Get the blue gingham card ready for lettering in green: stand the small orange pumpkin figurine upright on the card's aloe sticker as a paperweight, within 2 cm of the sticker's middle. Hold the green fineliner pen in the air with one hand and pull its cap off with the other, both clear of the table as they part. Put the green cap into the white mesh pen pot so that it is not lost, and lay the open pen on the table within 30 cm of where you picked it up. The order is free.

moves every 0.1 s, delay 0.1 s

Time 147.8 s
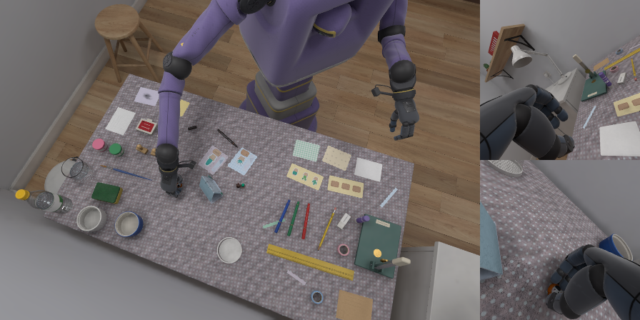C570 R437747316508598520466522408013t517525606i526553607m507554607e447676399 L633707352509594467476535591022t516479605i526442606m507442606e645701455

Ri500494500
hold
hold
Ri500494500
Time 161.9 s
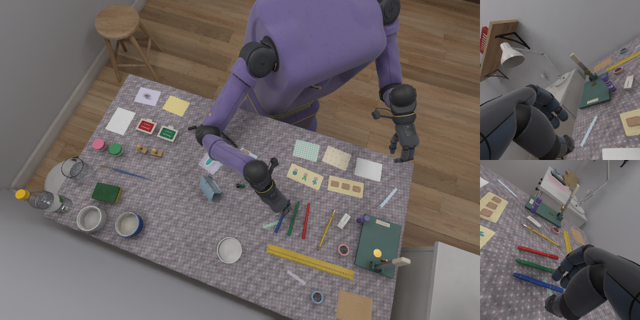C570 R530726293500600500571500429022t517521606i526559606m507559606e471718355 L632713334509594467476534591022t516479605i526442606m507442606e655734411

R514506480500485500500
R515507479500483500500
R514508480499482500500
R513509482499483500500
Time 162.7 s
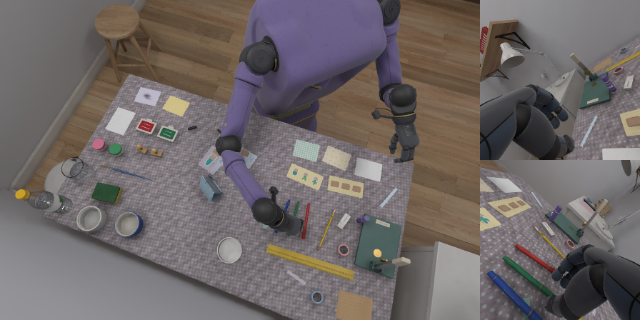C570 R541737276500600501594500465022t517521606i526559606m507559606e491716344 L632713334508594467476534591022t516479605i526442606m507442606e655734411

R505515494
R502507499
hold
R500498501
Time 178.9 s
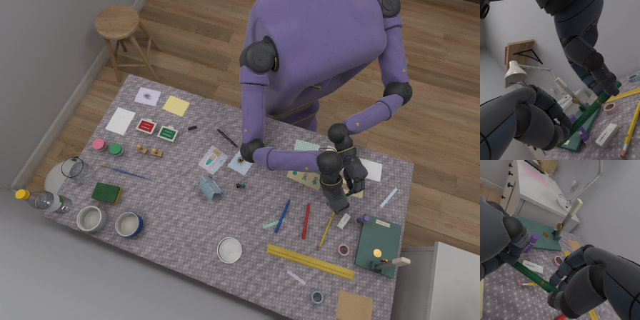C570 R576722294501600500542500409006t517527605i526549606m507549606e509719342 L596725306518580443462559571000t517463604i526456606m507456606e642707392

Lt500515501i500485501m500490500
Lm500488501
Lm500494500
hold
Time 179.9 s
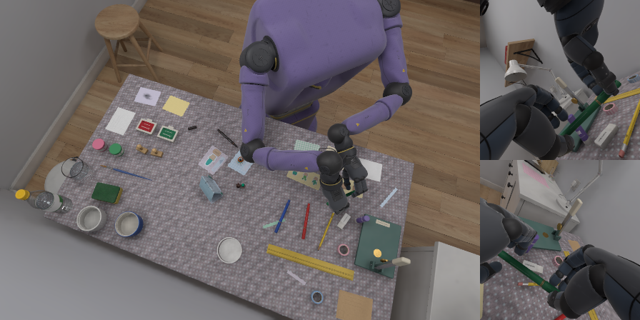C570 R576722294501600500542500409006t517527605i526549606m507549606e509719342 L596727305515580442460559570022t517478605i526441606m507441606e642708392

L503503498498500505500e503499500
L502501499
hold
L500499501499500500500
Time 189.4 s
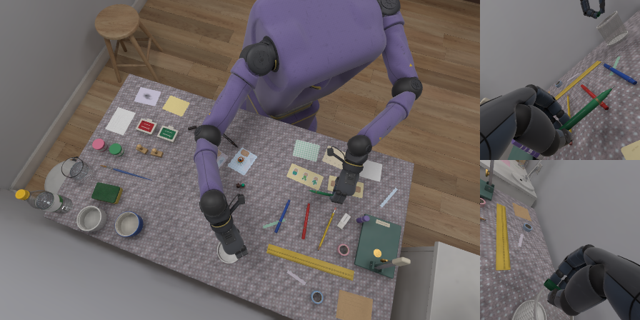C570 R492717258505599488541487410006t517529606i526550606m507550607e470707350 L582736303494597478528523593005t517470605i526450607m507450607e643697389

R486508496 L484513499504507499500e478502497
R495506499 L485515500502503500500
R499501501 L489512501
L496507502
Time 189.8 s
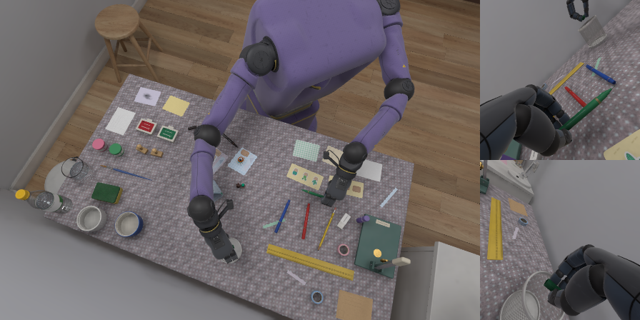C570 R488720257506599487541486410006t517529606i526550606m507550607e470707350 L577742302493598482534519592005t517470605i526450607m507450607e636698389

L499501502500500500500
hold
hold
hold
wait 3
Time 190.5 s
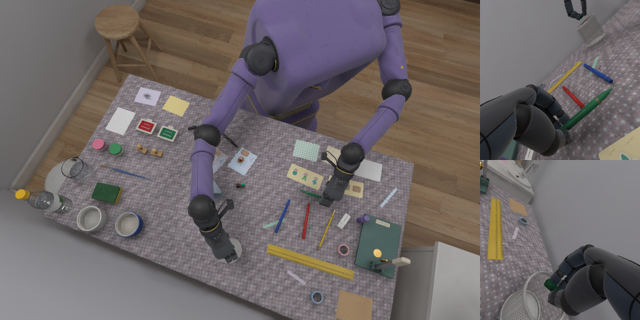C570 R488720257506599487541486410006t517529606i526550606m507550607e470707351 L576743302493598482534519592005t517470605i526450607m507450607e636699389

hold
R501505501 L500504502
R501512500 L500510502
R501514500 L500511502
R501511501 L500508502
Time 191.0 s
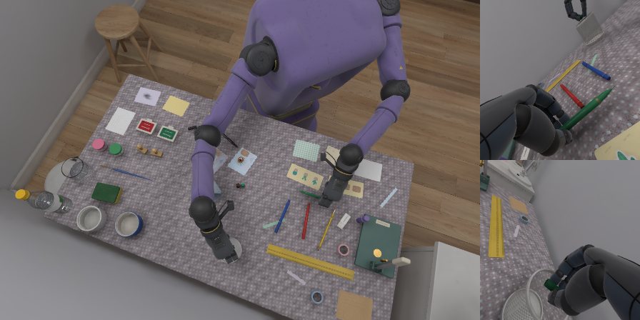C570 R488724256506599487541486410006t517529606i526550606m507550607e470709351 L576746302493598482534519592005t517470605i526450607m507450607e635701389

R501509501 L500506502
R501507501 L500504502
R501503502
R501500502t502516495i500489495m500493498 Lt501485494i500511495m500506497
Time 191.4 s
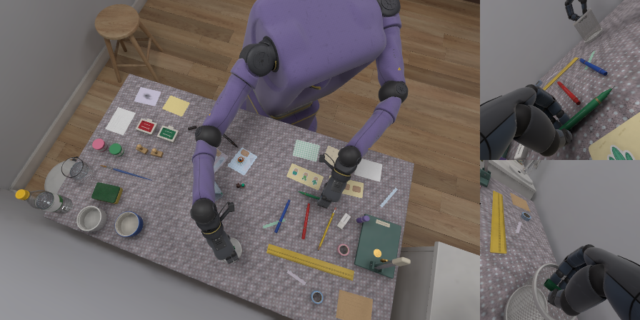C570 R489728256506599487541486410006t517529606i526550606m507550607e470711352 L576748302493598482534519592005t517470605i526450607m507450607e635702389

Rt500505498i500496498m500498499 Lt500495498i500504498m500502499
Rt500499500i500501500m500501500 Lt500501500i500499500m500499500
R500498502t500497500i500503500m500503500 Lt500503500i500497500m500497500
Rt500496500i500505500m500505500 Lt500505500i500495500m500495500
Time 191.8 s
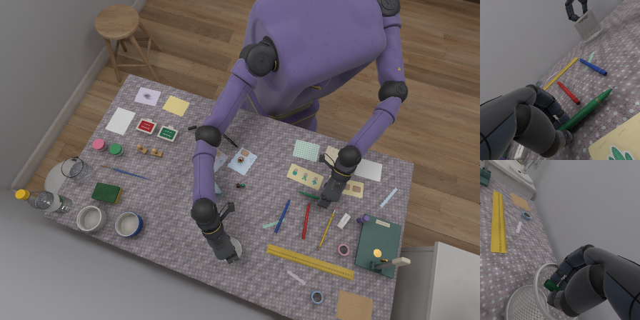C570 R489728256506599487541486410010t517527606i526552607m507552607e470711352 L576748302493598482534519592008t517472605i526448607m507448607e635702389

Lt500507500i500494499m500494499
Rt500498500 Lt500507501i500496500
Lt500507501m500498500
Lt500507501
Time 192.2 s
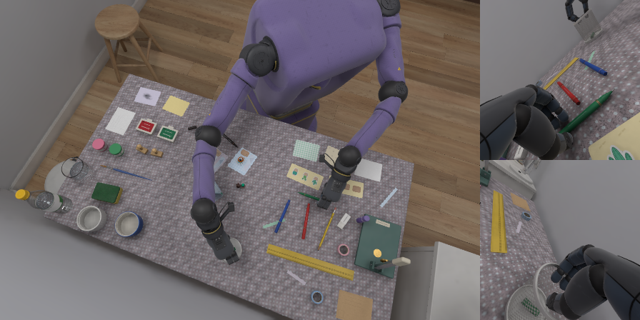C570 R489728256506599487541486410017t516524606i526556607m507556607e470711352 L576748302493598482534519592018t517475605i526442606m507442606e635702389

hold
Lt500506501
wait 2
R501487502 L501490502t500505502
R501475503 L501477503
R502464513t500501500 L501461505t500499501
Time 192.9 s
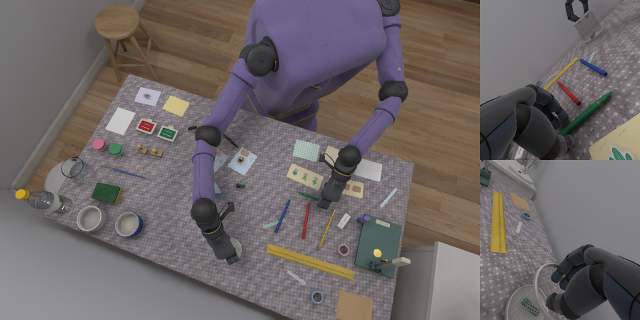C570 R489725256506599487541486410017t516524606i526556607m507556607e470709351 L576746302493598483534519592023t517481606i526442607m507442607e636700389

R503462524t500495500i500505500m500505500 L502454507t500502499i500495500m500495500e509476497
R503469532t500493500i500507500m500507500 L503454510t500501499e511475498
R505480535e478497517 L503460511e511476499
R505488530 L502471510i500498500m500498500e508478500
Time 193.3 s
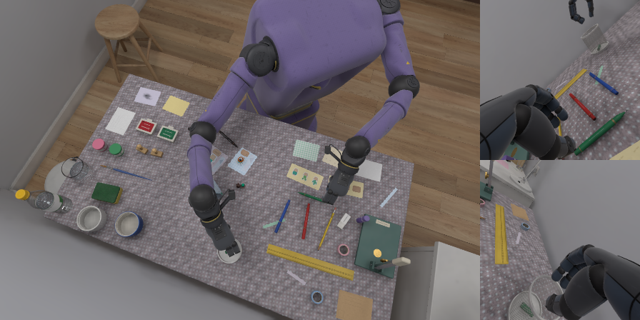C570 R490712266506599487541486410026t516519606i526561607m507561607e461707357 L577728305493598482534519592028t517482606i526438607m507438607e641689388

R503492521501499500500 L502480507e504484500
R502495511 L502489504e502493500
L501496503
hold
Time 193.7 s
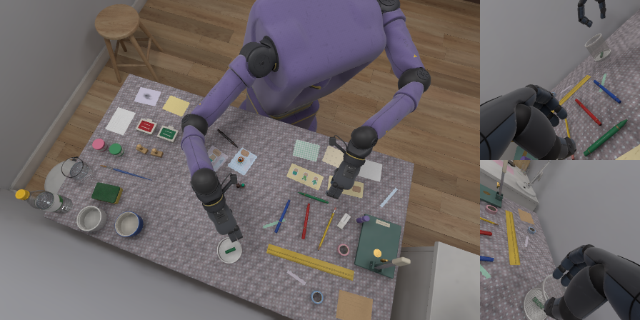C570 R491709274505599488542487410030t516517606i526563607m507563607e458706360 L577721307493598482534519592030t517482606i526437607m507437607e643685388

R500498502
hold
hold
hold
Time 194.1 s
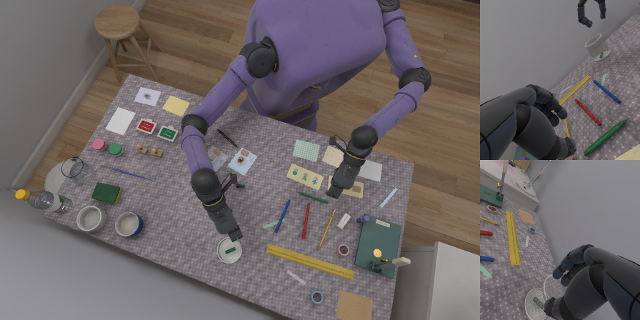C570 R491709274506599488542487410030t516517606i526563607m507563607e458706360 L577721307493598482534519592030t517482606i526437607m507437607e643685388

hold
hold
hold
hold
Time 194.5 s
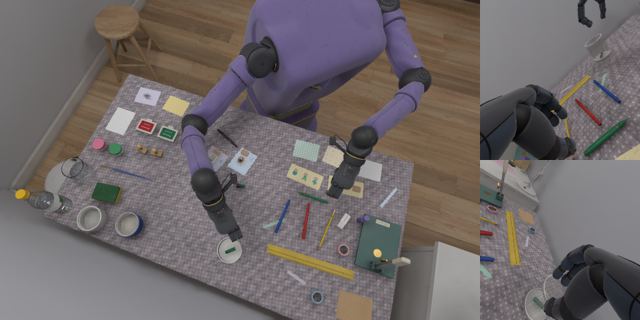C570 R491709274506599488542487410030t516517606i526563607m507563607e458706360 L577721307493598482534519592030t517482606i526437607m507437607e643685388

done
